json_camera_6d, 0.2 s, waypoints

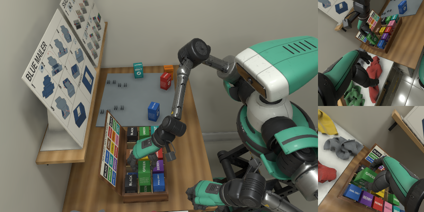R -55 224 996, 0 74 67, -100 4 -4, 39, tips 15 19 124, 23 74 125, 6 73 125, -10 43 56, -22 42 51. L 144 298 831, 1 74 68, 85 35 -39, 60, tips 15 -9 125, 24 -84 126, 6 -84 125, -10 -40 66, -21 -39 59. Base. Camera 1026, -1 -74 -68
{"right": {"position": [-0.055, 0.224, 0.996], "rotation": [0.056, 0.670, -0.740, -0.998, 0.039, -0.041], "gripper": 0.039, "thumb": [0.015, 0.019, 0.124], "index": [0.023, 0.074, 0.125], "middle": [0.006, 0.073, 0.125], "ring": [-0.010, 0.043, 0.056], "little": [-0.022, 0.042, 0.051]}, "left": {"position": [0.144, 0.298, 0.831], "rotation": [0.525, -0.578, 0.624, 0.851, 0.349, -0.393], "gripper": 0.060, "thumb": [0.015, -0.009, 0.125], "index": [0.024, -0.084, 0.126], "middle": [0.006, -0.084, 0.125], "ring": [-0.010, -0.040, 0.066], "little": [-0.021, -0.039, 0.059]}, "base": [0.000, 0.000, 0.000]}

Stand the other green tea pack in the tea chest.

{"right": {"position": [-0.057, 0.237, 1.008], "rotation": [0.063, 0.674, -0.736, -0.998, 0.038, -0.050], "gripper": 0.024, "thumb": [0.016, 0.031, 0.123], "index": [0.023, 0.068, 0.125], "middle": [0.006, 0.068, 0.124], "ring": [-0.011, 0.042, 0.056], "little": [-0.021, 0.041, 0.052]}, "left": {"position": [0.144, 0.298, 0.831], "rotation": [0.534, -0.578, 0.617, 0.846, 0.354, -0.399], "gripper": 0.060, "thumb": [0.015, -0.009, 0.125], "index": [0.024, -0.084, 0.126], "middle": [0.006, -0.083, 0.125], "ring": [-0.010, -0.040, 0.065], "little": [-0.021, -0.039, 0.059]}, "base": [0.000, 0.000, 0.001]}
